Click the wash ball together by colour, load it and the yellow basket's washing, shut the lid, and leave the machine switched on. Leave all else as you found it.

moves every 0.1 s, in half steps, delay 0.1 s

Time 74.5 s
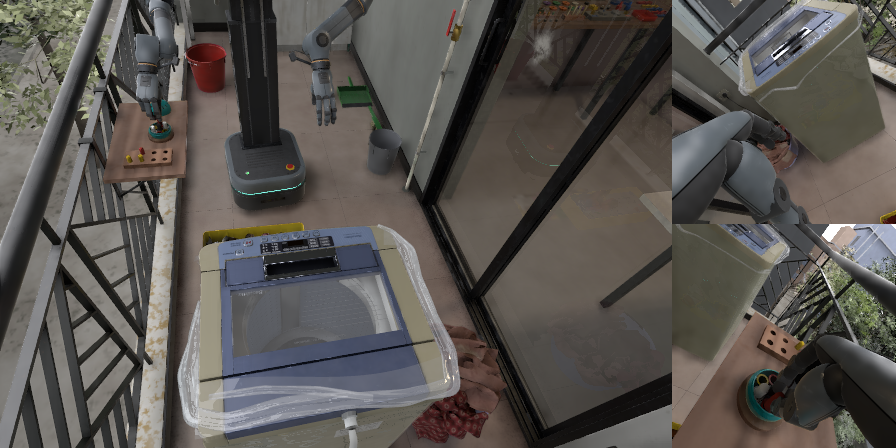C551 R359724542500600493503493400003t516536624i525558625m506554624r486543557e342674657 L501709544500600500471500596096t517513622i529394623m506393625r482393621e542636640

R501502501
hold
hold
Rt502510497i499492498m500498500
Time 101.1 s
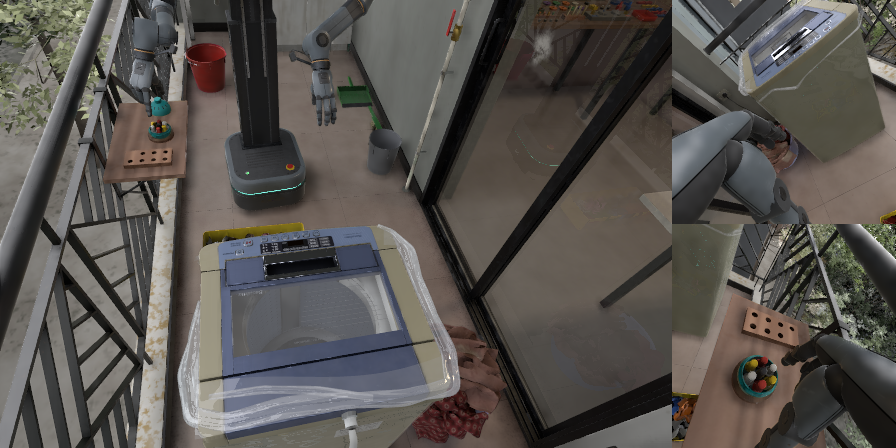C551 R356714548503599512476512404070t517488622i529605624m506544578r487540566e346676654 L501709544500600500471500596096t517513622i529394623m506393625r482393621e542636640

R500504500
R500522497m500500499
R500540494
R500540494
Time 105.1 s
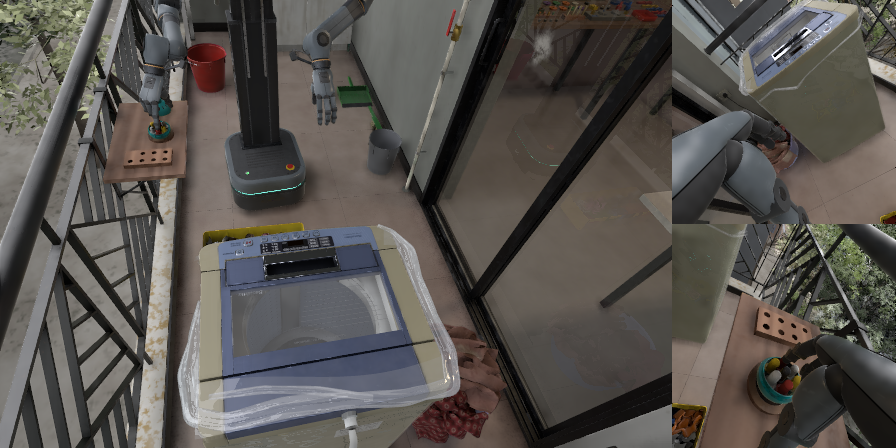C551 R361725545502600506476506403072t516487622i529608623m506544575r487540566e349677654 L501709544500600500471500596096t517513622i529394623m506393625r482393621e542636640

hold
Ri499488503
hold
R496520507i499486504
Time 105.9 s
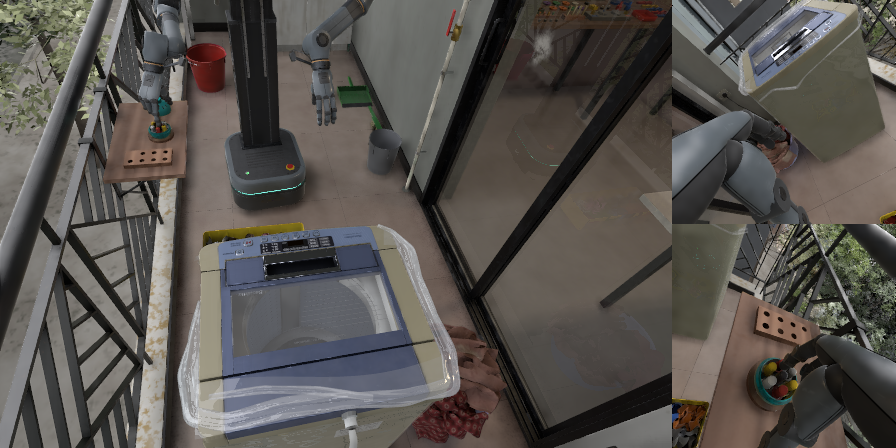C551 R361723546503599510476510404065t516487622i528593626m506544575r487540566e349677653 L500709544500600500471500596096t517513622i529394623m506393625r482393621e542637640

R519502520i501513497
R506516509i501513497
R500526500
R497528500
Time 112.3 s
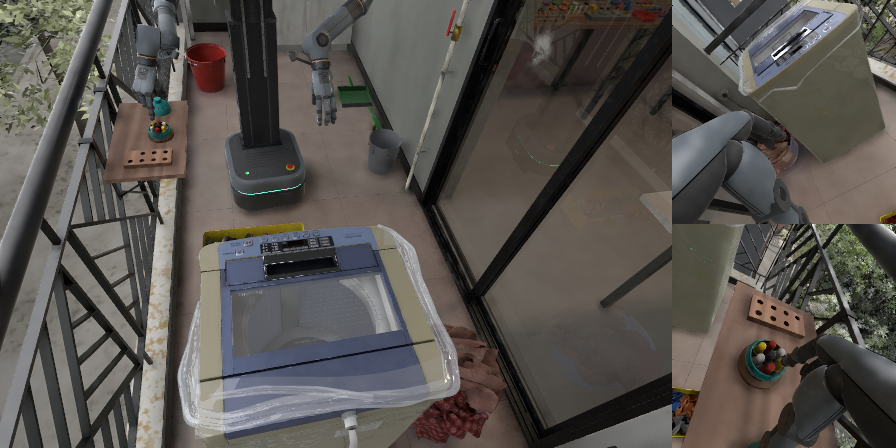C551 R355723553503599512476512404069t516487622i529602625m506544575r487540566e346675659 L501709544500600500471500596096t517513622i529394623m506393625r482393621e542636640

R499528501e499498501
R499534504
R499534504i501506498
hold
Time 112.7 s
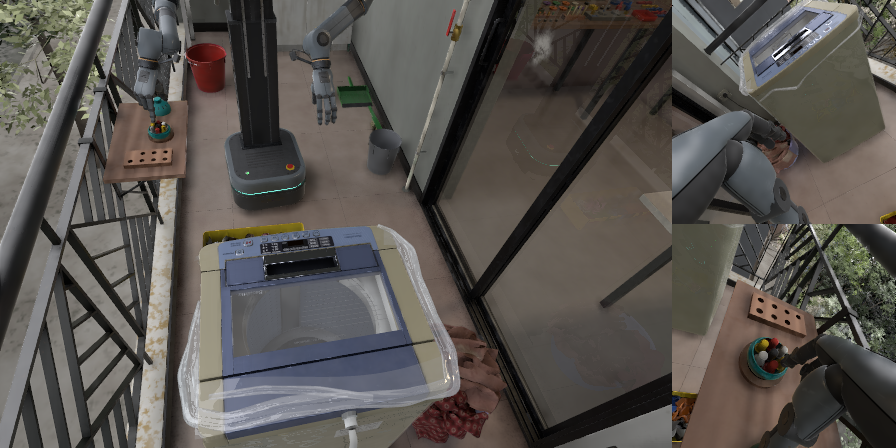C551 R355725553502600508476508403069t516487622i529601625m506544575r487540566e346675661 L501709545500600500471500596096t517513622i529394623m506393625r482393621e542636640

Ri501507498
hold
R500524497i501506497
R501504496i501506497
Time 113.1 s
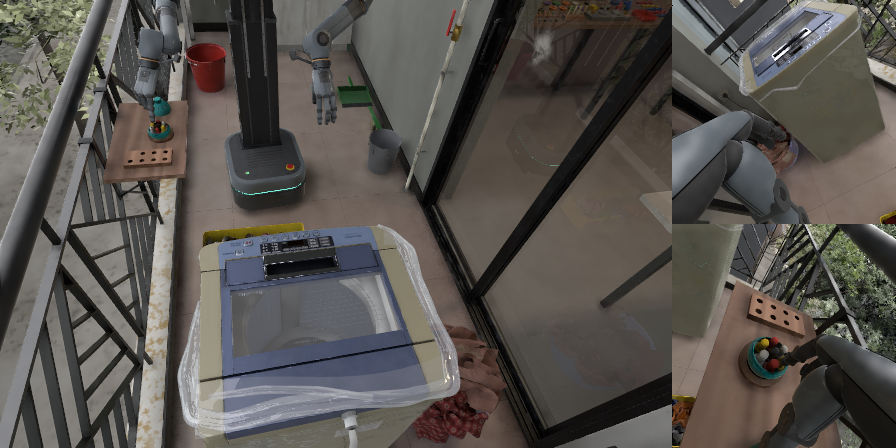C551 R355725553502600506476507403070t516487622i529604624m506544575r487540566e346675662 L501709545500600500471500596096t517513622i529394623m506393625r482393621e542636640

R502480490
R505472473
R509478466i500499501
R509496478i500497502
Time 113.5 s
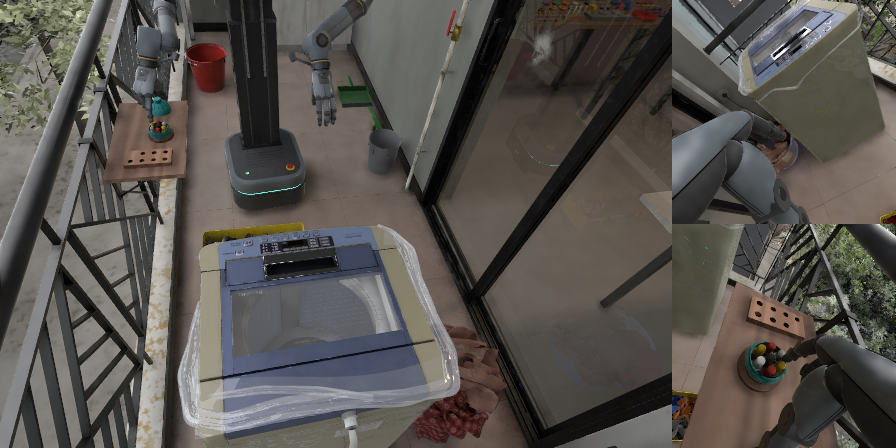C551 R355722550503599511476511404073t516487622i529609621m506544575r487540566e346675658 L500709543500600500471500596096t517513622i529394623m506393625r482393621e542636640

R503514494i500496502
R500524500
R497526503
R499526501
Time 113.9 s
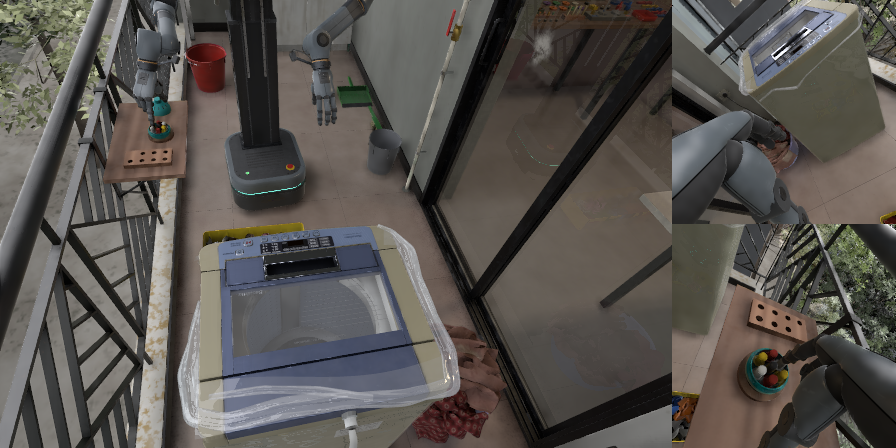C551 R356724548503599512476512404071t516487622i529606624m506544575r487540566e347676654 L501709544500600500471500596096t517513622i529394623m506393625r482393621e542636640

R499532504
R499532504
R499530501i500498501
hold
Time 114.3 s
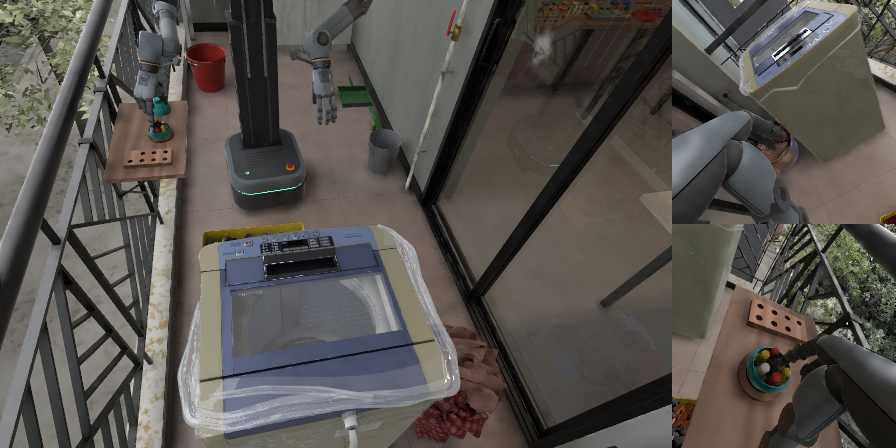C551 R356725548502600508476508403072t516487622i529608623m506544575r487540566e347676656 L501709545500600500471500596096t517513622i529394623m506393625r482393621e542636640

Ri500496501
hold
R500522503i499495501
R500502503i499494502
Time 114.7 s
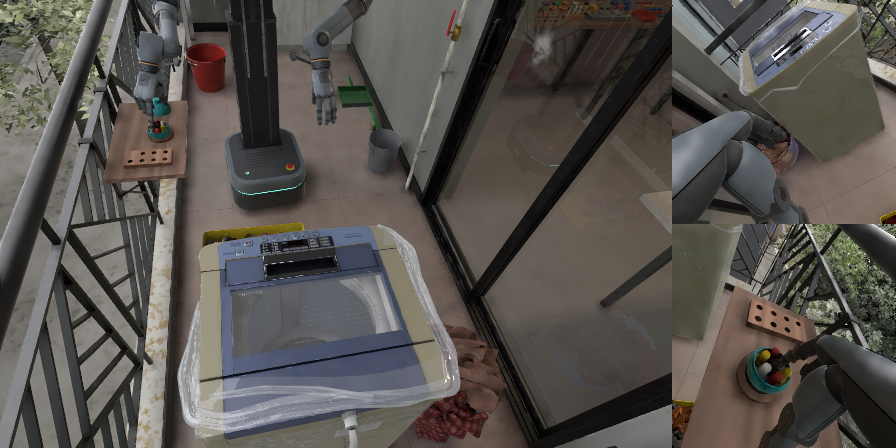C551 R356725547502600506476507403072t516487622i529608622m506544575r487540566e347676656 L501709544500600500471500596096t517513622i529394623m506393625r482393621e542636640

R500480500
R499464499i499495502
R497454500i500500501
R497460506i500502499
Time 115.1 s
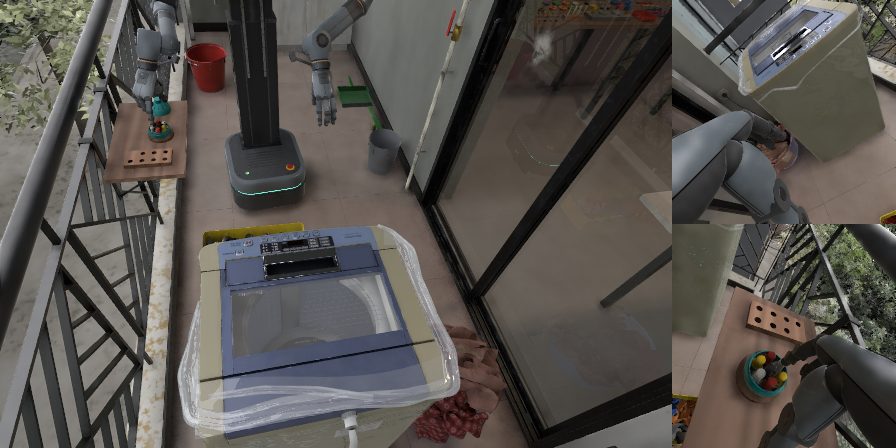C551 R356721547503599511476511404070t516487622i529602624m506544575r487540566e346676655 L500709543500600500471500596096t517513622i529394623m506393625r482393621e542636640

R499470504i500503499
R499486501
hold
hold
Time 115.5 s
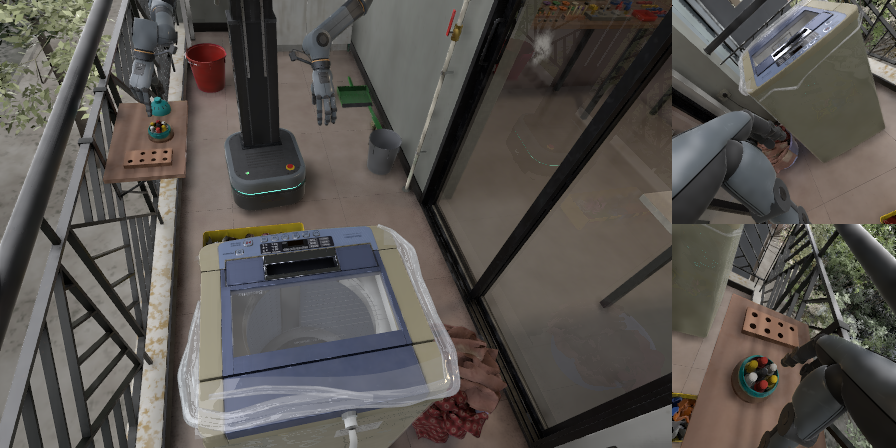C551 R356715548503599512476512404070t516487622i529603625m506544575r487540566e345675654 L501709544500600500471500596096t517513622i529394623m506393625r482393621e542636640

hold
hold
Rm500500504
Rm500505522
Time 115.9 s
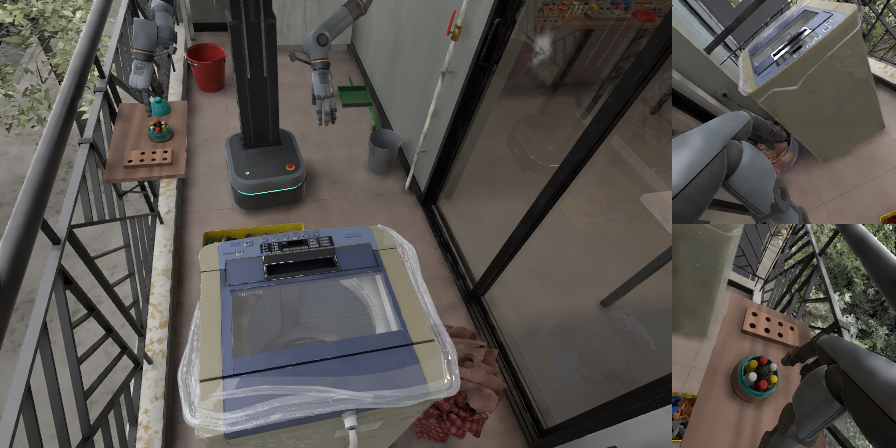C551 R356715548503599512476512404070t516487622i529603624m506544575r487540566e345675654 L501709544500600500471500596096t517513622i529394623m506393625r482393621e542636640

Ri500503499m500528543
Rm500552543
Rm500553528
Rm500539508
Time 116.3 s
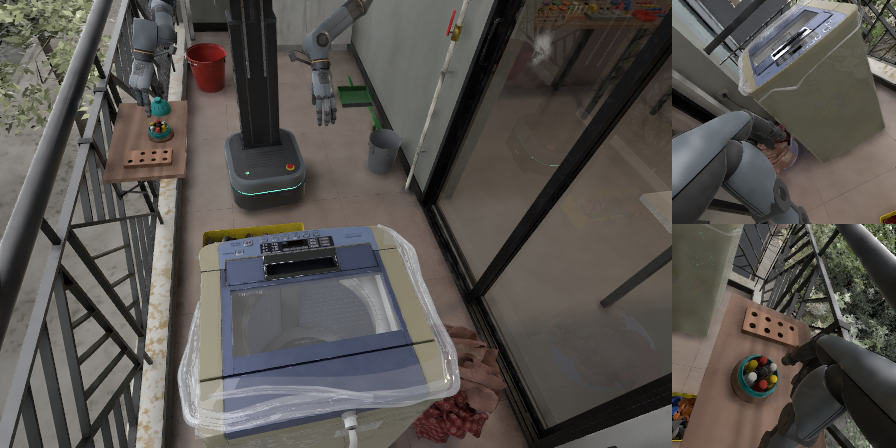C551 R356715548503599512476512404088t516487622i529605624m506578622r487540566e345675654 L501709544500600500471500596096t517513622i529394623m506393625r482393621e542636640

Rm500520500
hold
R500500503t500503501i500497501m500496500
R497502517497500500500t500508502i499492501m500488500
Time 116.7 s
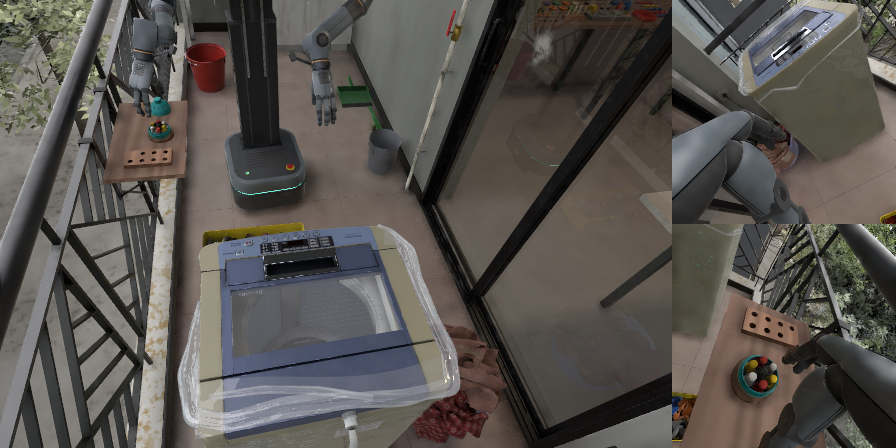C551 R356715548503599512476512404096t516487622i529606624m506606624r487540566e345675654 L501709544500600500471500596096t517513622i529394623m506393625r482393621e542636640

R491506534496498501500t500511502i499489501m500487500
R487508544494498503500t500510501i499488500m500488500
R488508548493500501500t500511500i499489500m500488500
R489508547493500501500t500510500i499489500m500488500
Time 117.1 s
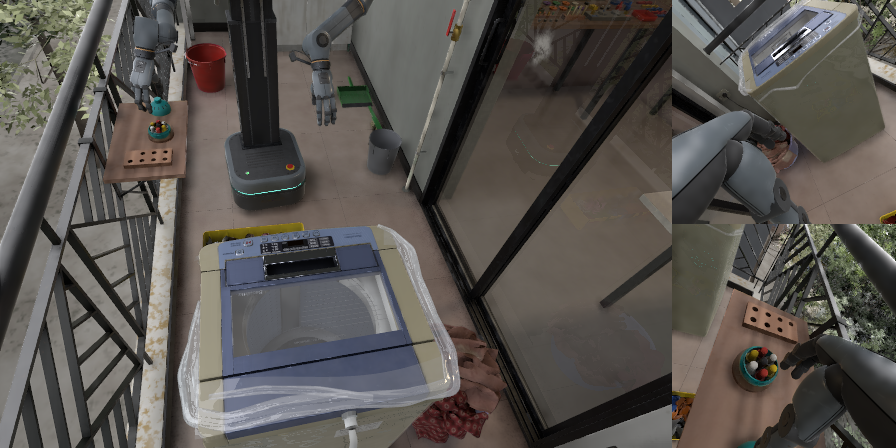C551 R354716554502600509477509403080t517497624i528594625m506593624r487540566e345674662 L501709544500600500471500596096t517513622i529394623m506393625r482393621e542636640

R488510545493498501500t500511500i499488500m500488500
R488510545494498500500t500512500i499489500m500495500
R488510545494498500500t500510500i500495500m500495500e499478557
R489508541493500501500t500501500m500498500e499480551
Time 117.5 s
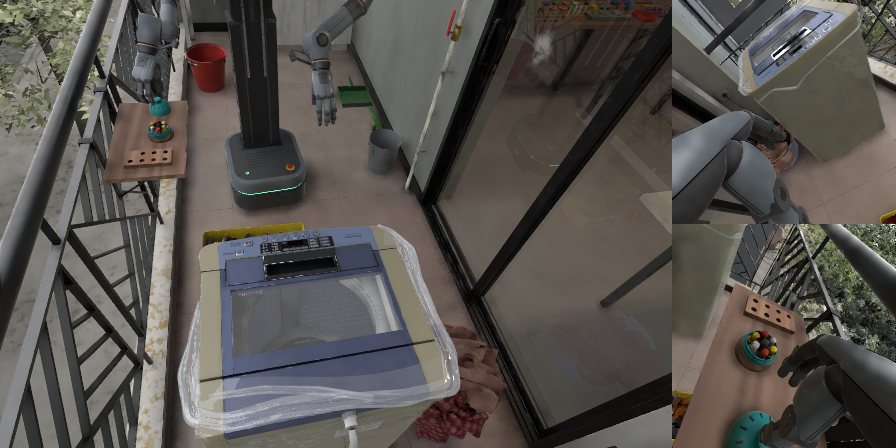C551 R351718564501600504478504403053t517510624i527580625m506579624r487540566e345671675 L501709544500600500471500596096t517513622i529394623m506393625r482393621e542636640

R490508535496500501500t501511499i499493499m500491499r500500499e504482544
R495504521t500502500i500498500m500499500r500500501
R498500507t501510499i500495499m500496499r500500499
R500502500500500500500t500498500i500503500m500504500r500500501
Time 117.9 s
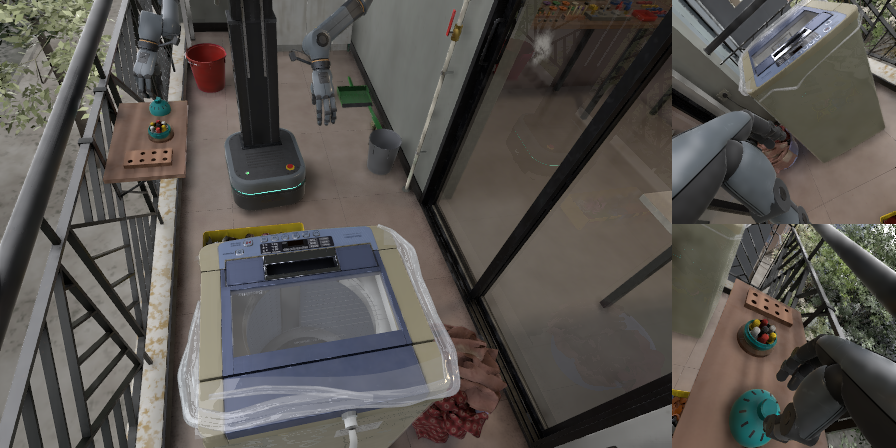C551 R349719571500600500478500402039t517519624i526575624m506574624r487540566e346667684 L501709544500600500471500596096t517513622i529394623m506393625r482393621e542636640

Ri500502500
Rm500503501
R499502501t499502500i500498500m500498500
R497516503t500505500i500498500m500498500
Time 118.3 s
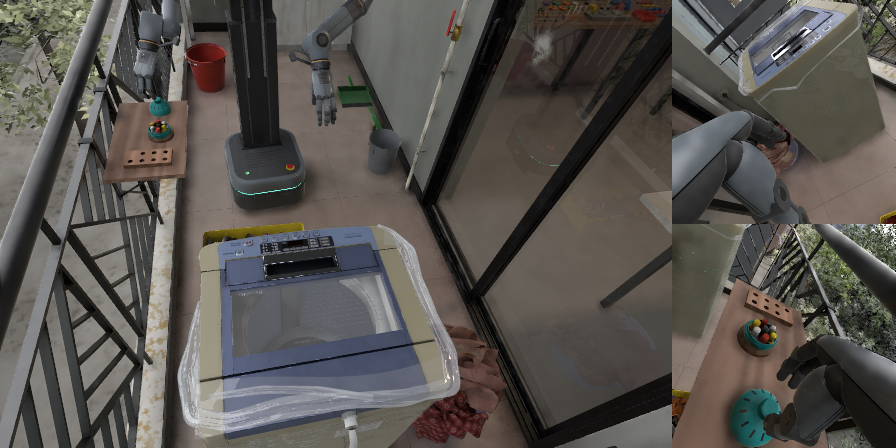C551 R349719571500600500478500402043t517517623i526577624m506577624r487540567e346667684 L501709544500600500471500596096t517513622i529394623m506393625r482393621e542636640

R497530506t501516497i499493499m500493498r500501498
R499534504t500501500i500500501m500500501r500501500
R499530501t501510498i500495499m500495499r500500499
R500518500t499493501i500501500m500501501r500500501
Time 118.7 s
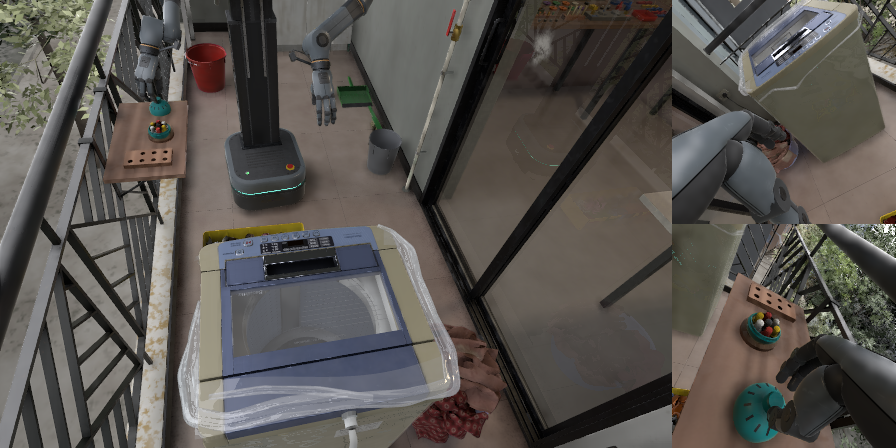C551 R349725572500600500478500402030t517526623i526573625m506573624r487541566e348668684 L501709544500600500471500596096t517513622i529394623m506393625r482393621e542636640

hold
Ri500502501r500500501
hold
Rt500502500i500499500m500498500
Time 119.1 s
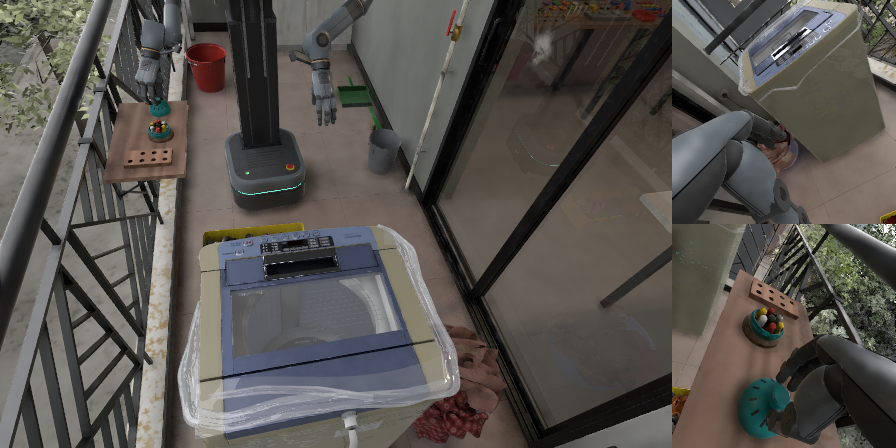C551 R349727572500600500478500402035t516521623i526573625m506573624r487541567e348668684 L501709544500600500471500596096t517513622i529394623m506393625r482393621e542636640

Rt500505500i500495500m500495500
hold
Ri500495500m500495500
Rt500503500i500495500m500495500
Ri500495500m500495500
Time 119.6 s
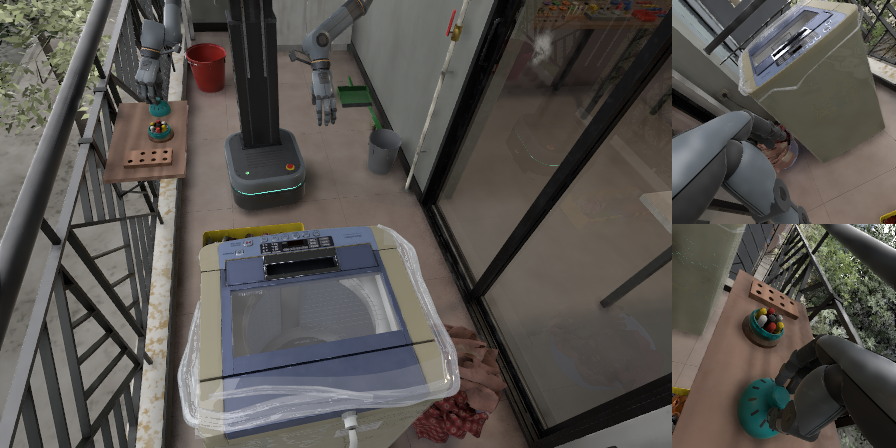C551 R349727572500600500478500402025t517526623i525568625m506567624r487541567e348668684 L501709544500600500471500596096t517513622i529394623m506393625r482393621e542636640

Rt500503500i500495500m500495500
Rt500500501i500499500m500495500
Rt500499500m500498500
Rt501507499i500496499m500498499r500500499
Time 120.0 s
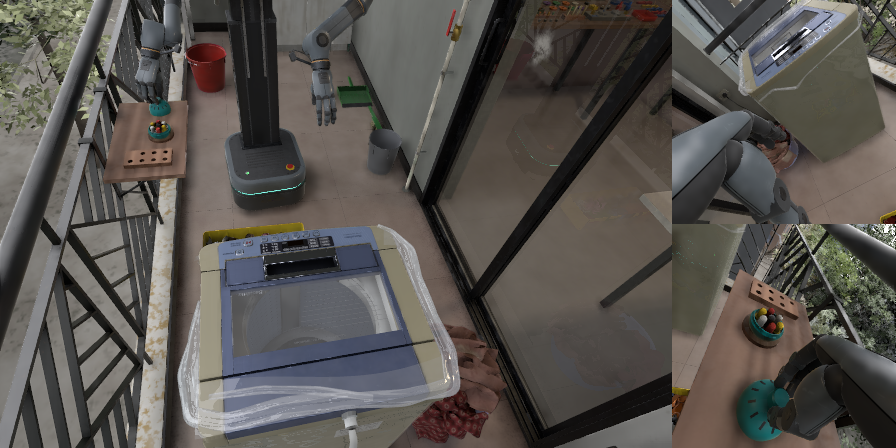C551 R349727572500600500478500402021t516526624i525564625m506562625r487541567e348668684 L501709544500600500471500596096t517513622i529394623m506393625r482393621e542636640

Rt502515496i499492498m500496498r500500497
Rt501512497i500494498m500497498
Rt501512497i499494498m500496498r500500497
Rt501512497i499493498m500495498r500500497
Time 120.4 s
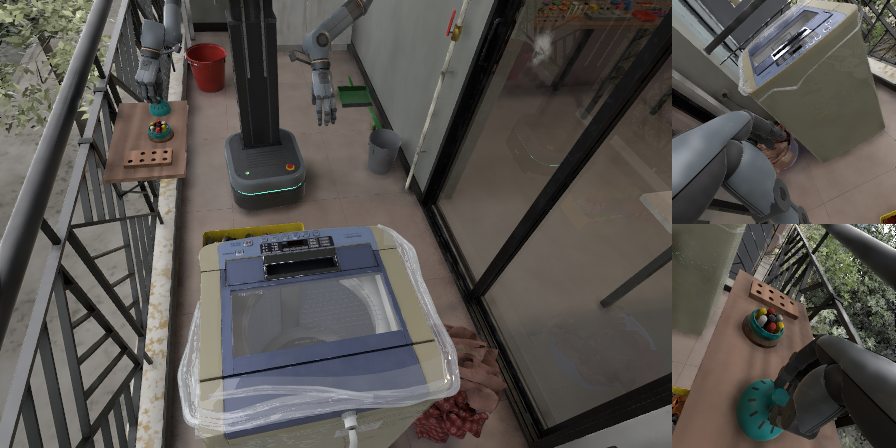C551 R349727572500600500478500402018t517528623i525564625m506562624r487541565e348668684 L501709544500600500471500596096t517513622i529394623m506393625r482393621e542636640

Rt501513497i499491498m500493498r500500497
Rt501514496r500500497
R500496500r500500497
R500480500t502515496
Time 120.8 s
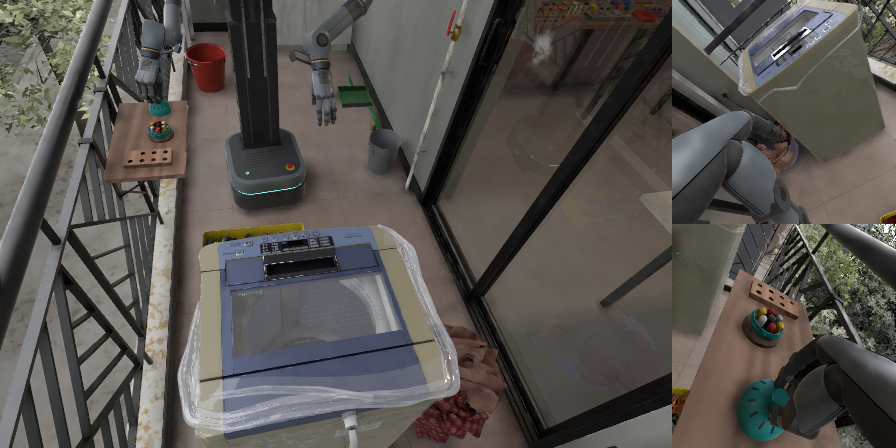C551 R349727572500600500478500402018t516528623i525563625m506562624r487541561e348668684 L501709544500600500471500596096t517513622i529394623m506393625r482393621e542636640

R500462500r500501497
R501452501t502515496i499491497
R501448499
R503452486t502516495m500493497r500501499
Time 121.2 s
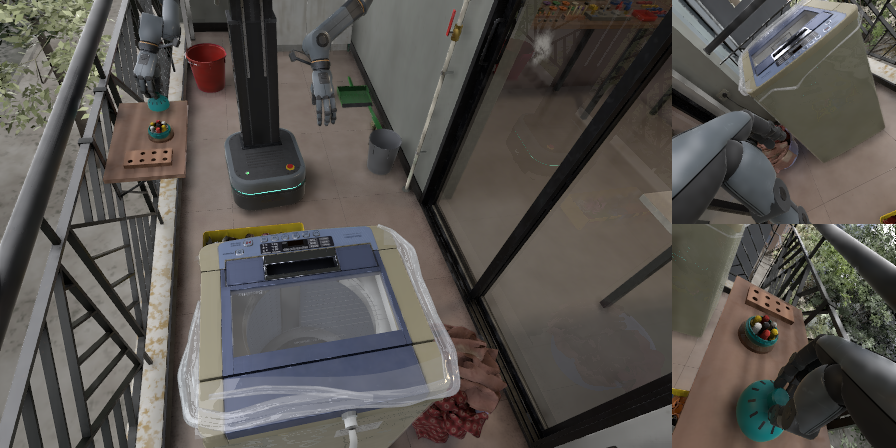C551 R349718572500600500478500402017t517528623i525563625m506562625r487542558e346667685 L501709544500600500471500596096t517513622i529394623m506393625r482393621e542636640

R508458470
R513472454t502517495r500501499
R518488441i499490497
R517494437
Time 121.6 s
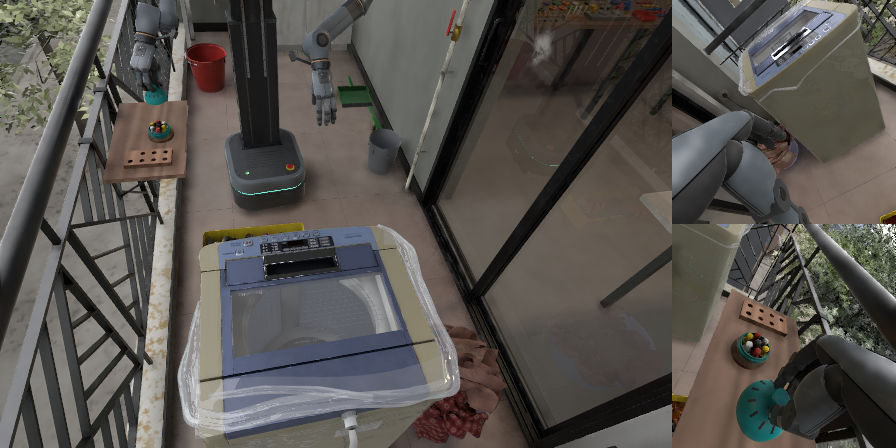C551 R351711566500600500478500402017t517528623i525563625m506562624r486542557e344669679 L500709544500600500471500596096t517513622i529394623m506393625r482393621e542636640

R518494438
R519496439t502518495m500492497
R518496438
R517494437
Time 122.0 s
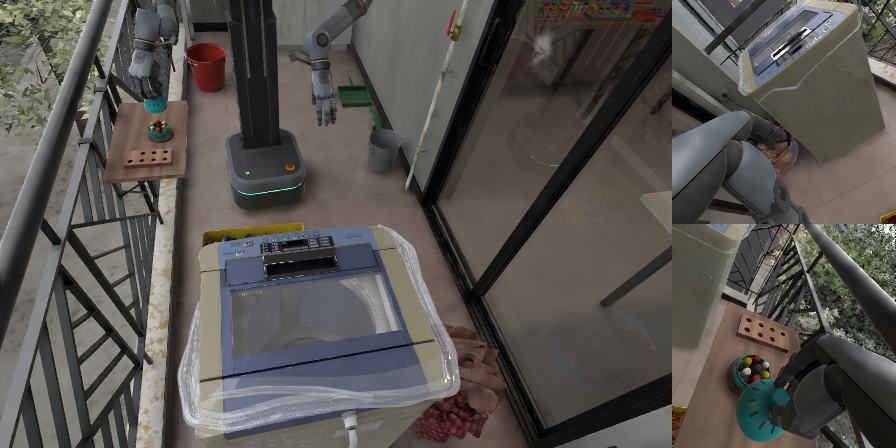C551 R355710550500600501478501402017t517528623i525563625m506562624r486543556e344674660 L501709544500600500471500596096t517513622i529394623m506393625r482393621e542636640

R516494439t502519494m500492496
R515496446
R515496455e501500455
R509496475e498498475
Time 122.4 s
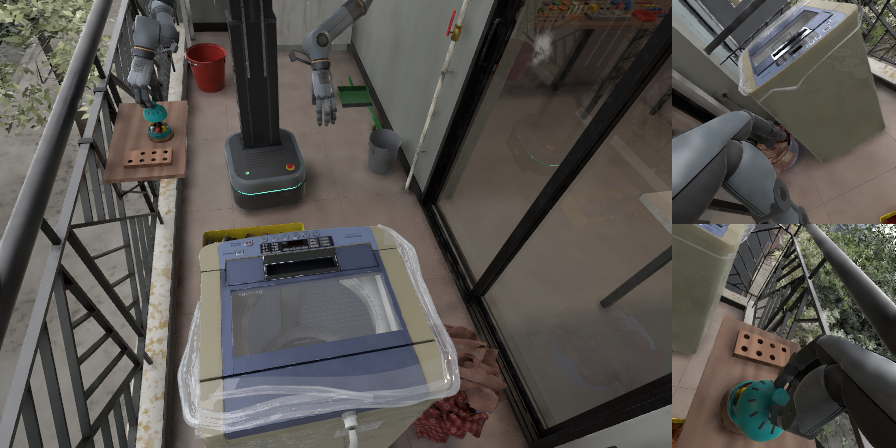C551 R358709539500600501478501402017t517528623i525563625m506561624r486543556e346676650 L501709544500600500471500596096t517513622i529394623m506393625r482393621e542636640

hold
hold
hold
hold
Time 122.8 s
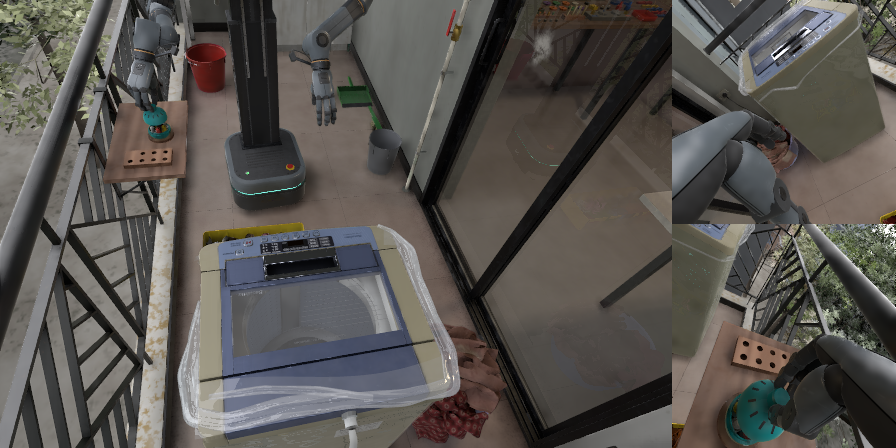C551 R359709536500600500478500402017t517529623i525563625m506562624r486543556e346675646 L501709544500600500471500596096t517513622i529394623m506393625r482393621e542636640

R500516500
R500532500
R499538501
R500532500497500500500
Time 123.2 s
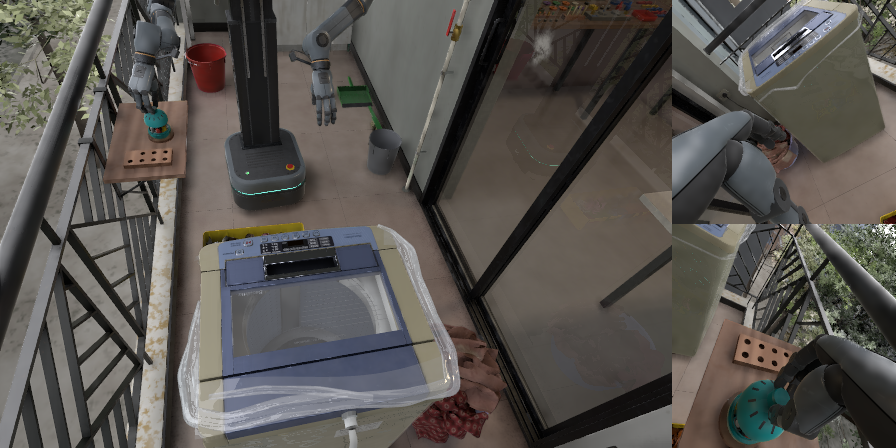C551 R359712536500600500478500402017t517529623i525563625m506562624r486543556e346676647 L501709544500600500471500596096t517513622i529394623m506393625r482393621e542636640

R500528500
R500522500
R499518501
R500516500
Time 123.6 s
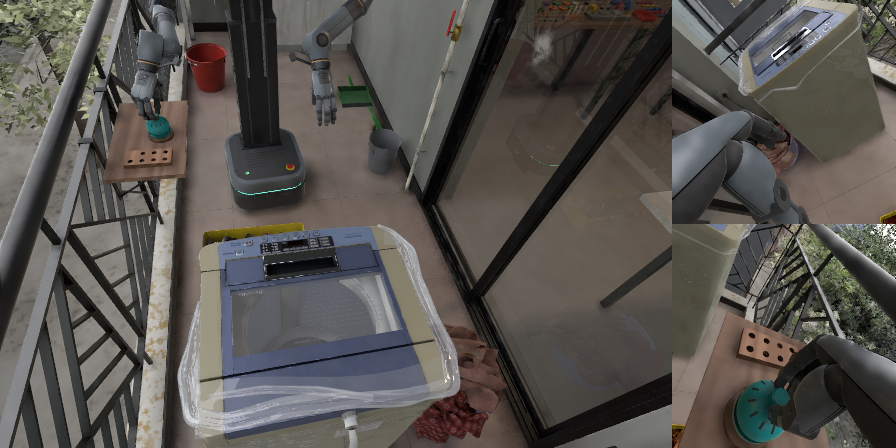C551 R359719536500600499478499402017t517529623i525563625m506562624r486543556e348676648 L501709544500600500471500596096t517513622i529394623m506393625r482393621e542636640

R500516500
R500520503
R500526500
R500530500
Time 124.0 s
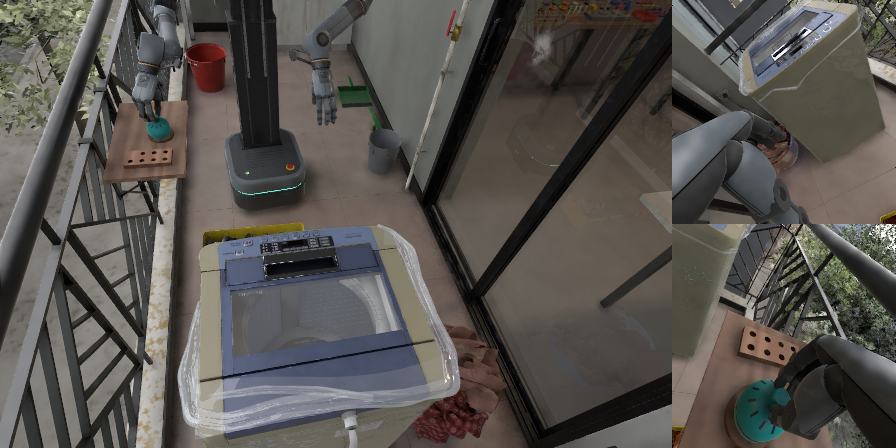C551 R359720536500600498478498402017t516529623i525563625m506561624r486543556e348677648 L501709544500600500471500596096t517513622i529394623m506393625r482393621e542636640

R499530501
hold
R499528501
hold
R499524501
R499508501
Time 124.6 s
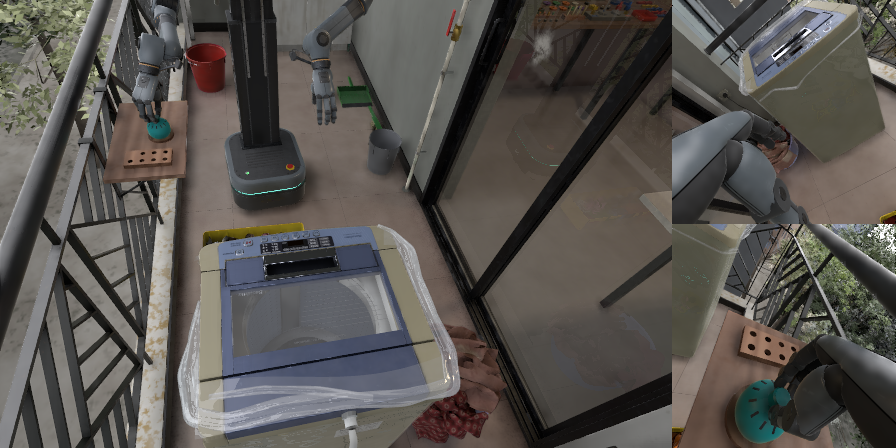C551 R359720536500600498478498402017t516528623i525563624m506561623r486543556e348677648 L501709544500600500471500596096t517513622i529394623m506393625r482393621e542636640

R499488501
R500468500
R500448500
R500442503
